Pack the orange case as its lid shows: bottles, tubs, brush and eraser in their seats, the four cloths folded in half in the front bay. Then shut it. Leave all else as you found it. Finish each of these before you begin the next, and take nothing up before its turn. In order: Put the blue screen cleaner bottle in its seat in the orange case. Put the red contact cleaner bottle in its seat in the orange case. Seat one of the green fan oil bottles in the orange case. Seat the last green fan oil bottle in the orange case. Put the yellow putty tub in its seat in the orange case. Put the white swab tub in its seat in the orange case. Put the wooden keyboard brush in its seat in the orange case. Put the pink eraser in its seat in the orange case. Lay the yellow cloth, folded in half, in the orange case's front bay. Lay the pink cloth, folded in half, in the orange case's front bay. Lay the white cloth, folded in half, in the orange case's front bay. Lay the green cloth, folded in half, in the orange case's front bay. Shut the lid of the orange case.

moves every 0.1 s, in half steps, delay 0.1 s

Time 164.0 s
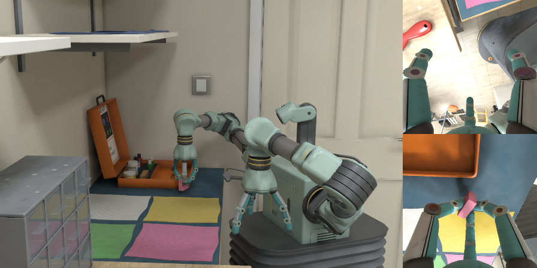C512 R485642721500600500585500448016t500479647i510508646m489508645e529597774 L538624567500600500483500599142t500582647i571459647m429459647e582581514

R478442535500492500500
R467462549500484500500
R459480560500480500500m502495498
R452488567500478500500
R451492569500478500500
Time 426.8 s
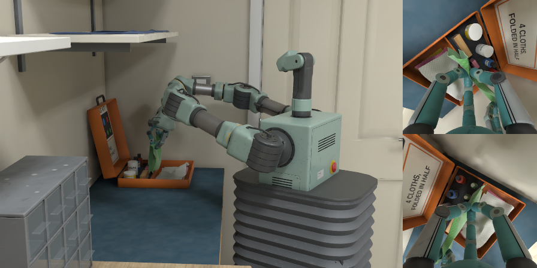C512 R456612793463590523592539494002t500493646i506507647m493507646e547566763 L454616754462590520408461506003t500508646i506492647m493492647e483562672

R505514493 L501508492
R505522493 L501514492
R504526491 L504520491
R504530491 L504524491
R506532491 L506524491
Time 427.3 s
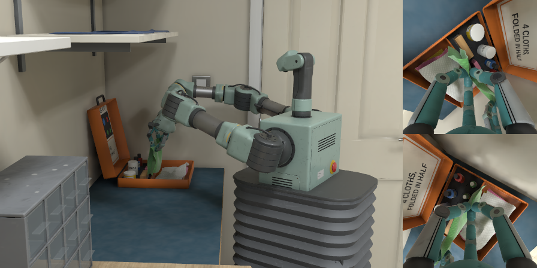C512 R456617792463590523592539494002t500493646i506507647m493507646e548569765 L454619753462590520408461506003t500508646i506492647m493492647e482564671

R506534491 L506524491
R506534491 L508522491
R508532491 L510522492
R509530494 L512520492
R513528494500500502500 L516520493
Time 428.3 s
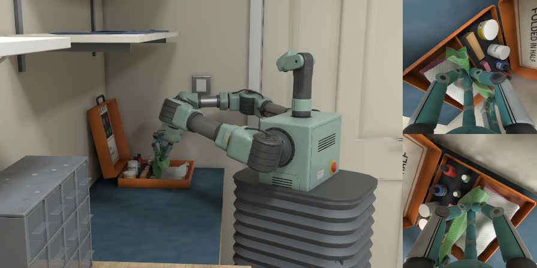C512 R461629791462590523591540494002t500493646i506507647m493507646e553574771 L459628752462590520408460506003t500508646i506492647m493492647e480567670

R535516496500500502500 L529518495
R533514496 L529518495
R533514496500500502500 L529518495
R533514496 L529516497
R533516496500500502500 L527516497
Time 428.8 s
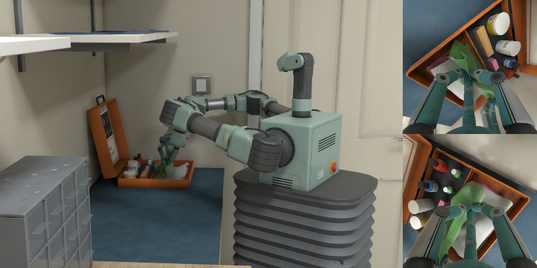C512 R468633791461589524591541494002t500493646i506507647m493507646e562575778 L466633752462590520409460506003t500508646i506492647m493492647e480569670

R533516496 L527516497
R533516496500498502500 L527518495
R533516496 L529520495
R531516495 L527520495
R531518495 L527518497
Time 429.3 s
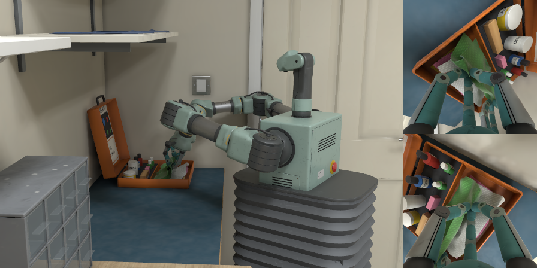C512 R474636790460589523590542495002t500493646i506507647m493507646e568577781 L471637752462590520409460506003t500508646i506492647m493492647e480570671

R527516497 L525516496
R523512498 L521514498
R517508497 L515510497
R511504496 L509506497
hold
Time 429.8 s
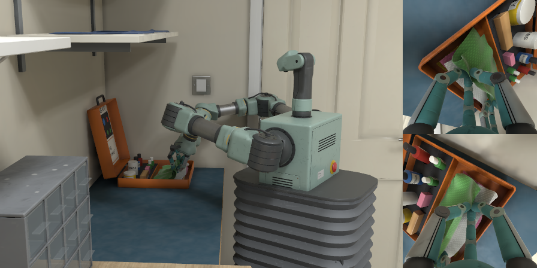C512 R479640790460589523590542495002t500493646i506507647m493507646e572578784 L475640752462590520409460506003t500508646i506492647m493492647e481572673

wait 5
R500494498 L499496496
hold
hold
hold
R503498496 L503498496
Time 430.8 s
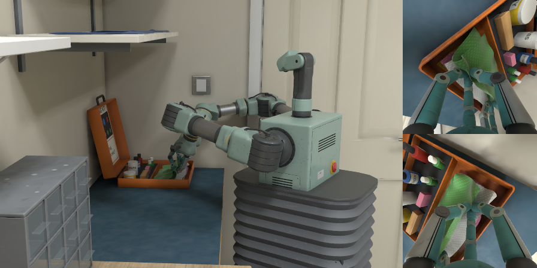C512 R479640790460589523590542495002t500493646i506507647m493507646e573579784 L475641752462590520409460506003t500508646i506492647m493492647e481572673

R505498497 L505498497
R511498498 L509500497
R514498499502502500500 L512502500
R518498499 L516502501
R519500497 L516504499
R519500497 L516502499
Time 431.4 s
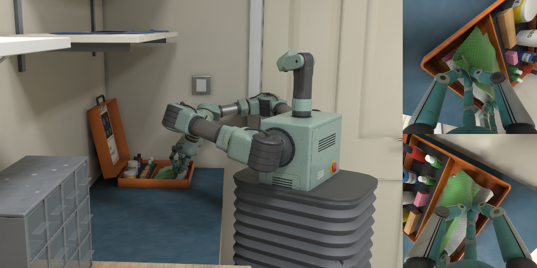C512 R481640791460588524590543494002t500493646i506507647m493507646e574578785 L477641752462590520409460506003t500508646i506492647m493492647e481573673

R518500499 L516502499500502498500
R514498499 L513502498
R511498498 L510500500
R507496497 L506500499500500500500
hold
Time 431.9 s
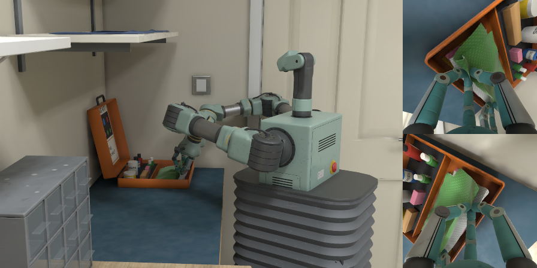C512 R484640791460588524590543494002t500493646i506507647m493507646e577579786 L479642752463591520408461506003t500508646i506492647m493492647e482573674

hold
L501496496
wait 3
R501500496
R499500496500500502500
R494504497 L501498496
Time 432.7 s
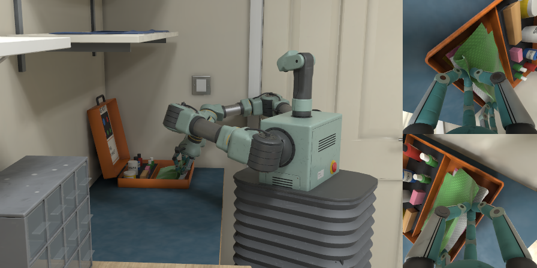C512 R484641791460588524590543494002t500493646i506507647m493507646e578579786 L480642752462590520408460506003t500508646i506492647m493492647e482573674

R492504497499500504500
R489506496499500504500
R487506496501500506500
R487506496 L501498496
R485504495501500504500
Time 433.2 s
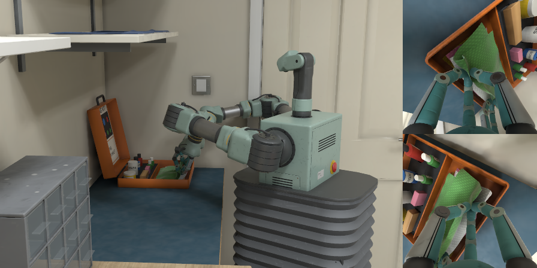C512 R482642791457587524589545494002t500493646i506507647m493507646e577580786 L480642752462590520408460506003t500508646i506492647m493492647e482573674

R485502495499500504500
R483502495499500504500 L501498496
R484500497499500504500
R484500497 L501498496500500498500
R488500498
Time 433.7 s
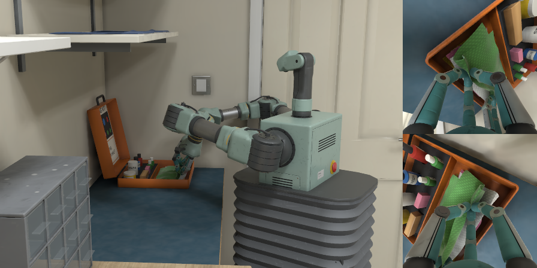C512 R478643791455586524588548494002t500493646i506507647m493507646e574582785 L480643752462591520408461506003t500508646i506492647m493492647e482573674

R491500496
R496498497500500502500
hold
hold
R501496496
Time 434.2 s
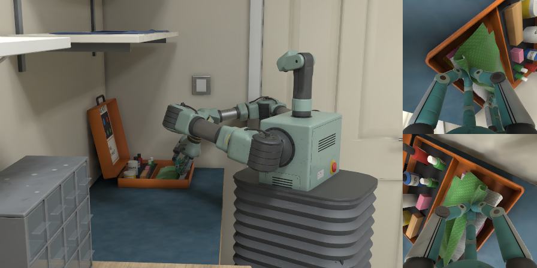C512 R477644791454586523587548494002t500493646i506507647m493507646e574583785 L479643752463591520408461506003t500508646i506492647m493492647e482573674

hold
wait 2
R498492498 L498494498
R496488497500500498500 L494490497
R490480498501500496500 L486482498
R486474498501500494500 L480478496
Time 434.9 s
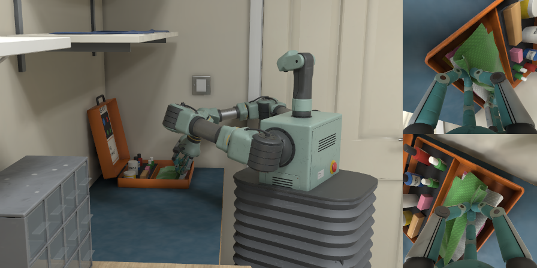C512 R477643791455586523588548494002t500493646i506507647m493507646e573583785 L479642752463591520408461506003t500508646i506492647m493492647e482573674

R482468499501500494500 L474472497
R480466498501500494500 L472470497
R480464498501500494500 L472468497
R480464498501500494500 L472468497
R480466498501500494500 L470468497
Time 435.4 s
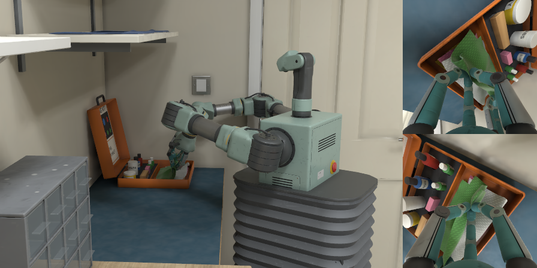C512 R472636791459588523590544494002t500493646i506507647m493507646e567578781 L473636752463591520408461506003t500508646i506492647m493492647e481570672

R478466498501500494500 L472466497
R478468498 L472466497
R478470498501500496500 L472466499
R478472496 L472466497
R478470496501500496500 L474466497
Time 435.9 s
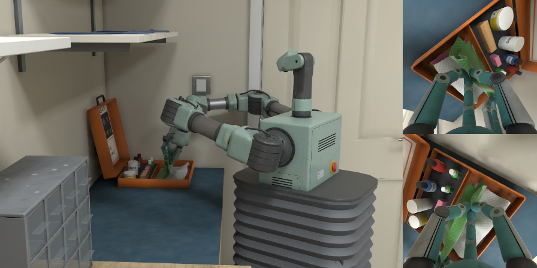C512 R468631791461589523591541494002t500493646i506507647m493507646e562575778 L468631753463591520408461506003t500508646i506492647m493492647e481568671

R476472496 L474466497
R477472494 L472466495
R475478491 L473468491
R476480488 L474472487
R475484483 L477476484502498502500
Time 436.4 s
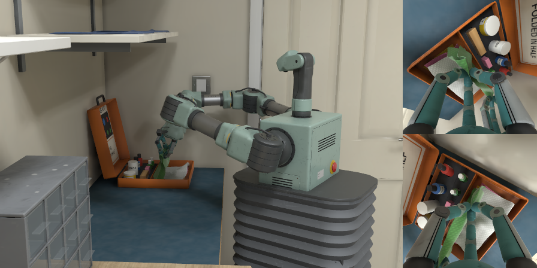C512 R463626791463590524592539494002t500493646i506507647m493507646e557572774 L462625752463591520408461506003t500508646i506492647m493492647e481565670

R477488482 L479482480
R481492480 L483488481
R486496485 L489492484500500500500
R494496489 L494496489
hold
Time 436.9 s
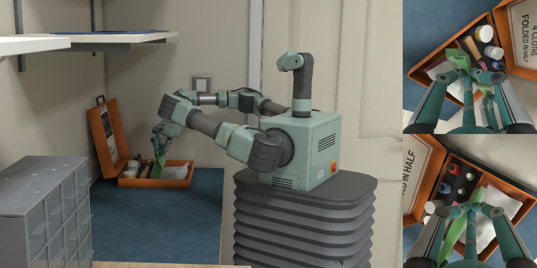C512 R459625788463590524592539494002t500493646i506507647m493507646e552572770 L458622749462590520408461505003t500508646i506492647m493492647e479563667

hold
hold
hold
R500498498 L499496496
R498498498 L492496497
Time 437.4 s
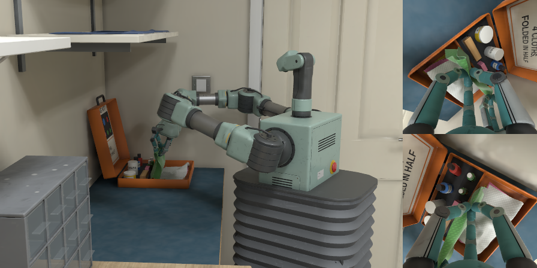C512 R458625788463590524592540494002t500493646i506507647m493507646e551572769 L458622749462591520408461505003t500508646i506492647m493492647e478563667

R498502498500500498500 L488498498
R498504498 L486502500
R500510498 L488510498
R502512498 L494516499
R509516497 L503520496
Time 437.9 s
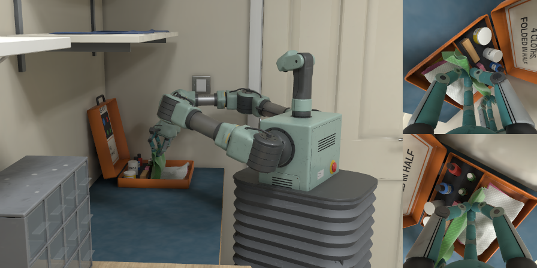C512 R458627788464590524592539494002t500493646i506507647m493507646e550573769 L455623749463591520408461506003t500508646i506492647m493492647e478565667

R515516497500500502500 L511522498
R523516496 L519522495500500502500
R527512495 L525522496
R531512495 L529520495
R533512496500500502500 L531518495
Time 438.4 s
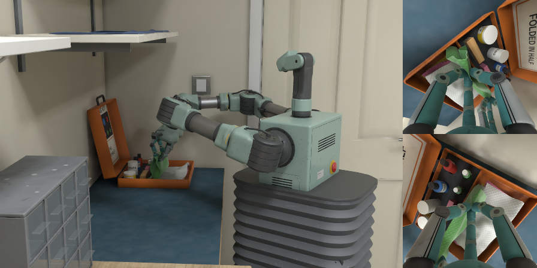C512 R461630788463590523592539494002t500493646i506507647m493507646e554574772 L458628749462590520408460506003t500508646i506492647m493492647e478567667

R533512496 L531518495502500502500
R531512495 L531518495
R531512495500500502500 L531518497
R531512497 L531518497
R531512497 L531518497
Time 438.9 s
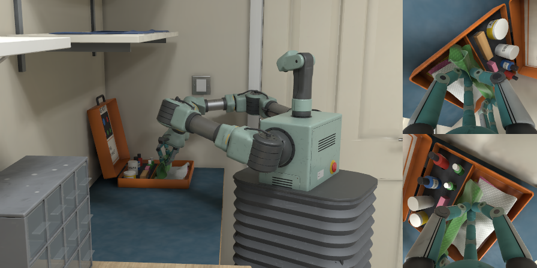C512 R467633788462589523591541494002t500493646i506507647m493507646e560575777 L464632749461590520409459505003t500508646i506492647m493492647e478568668

R531512497500500502500 L531518495
R531514497 L531518495
R531514495 L531520495
R531516495 L531520497
R529516497 L529520497
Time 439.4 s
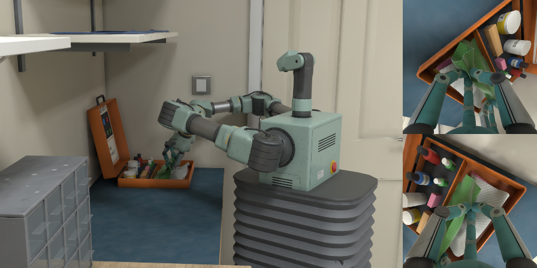C512 R474636788461589523591542494002t500493646i506507647m493507646e566576781 L470637749461590520409459505003t500508646i506492647m493492647e478570669

R529516499 L529518497
R527514499 L525516496
R523512496 L521514498
R517508497 L515510497
R511504496
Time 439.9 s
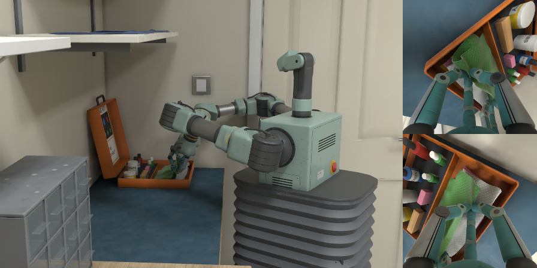C512 R479640788461589523591542494002t500493646i506507647m493507646e572578784 L475641749461590520409459505003t500508646i506492647m493492647e479572671

hold
L503498496
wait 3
R499496496 L501496496498500500500
R497496493 L499496494
R495496491 L500494490496500499500
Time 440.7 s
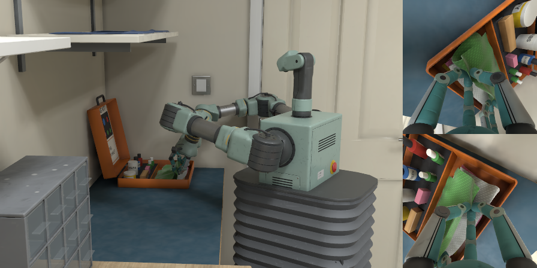C512 R480641788461589523591542494002t500493646i506507647m493507646e572578784 L476641749461590520409459505003t500508646i506492647m493492647e480572671

R492496488502500502500 L500494488496498501500
R490496486 L499492486494498501500
R489496484 L499492486494498501500
R491496484 L499490486494498501500
R491496484 L499492486494498501500
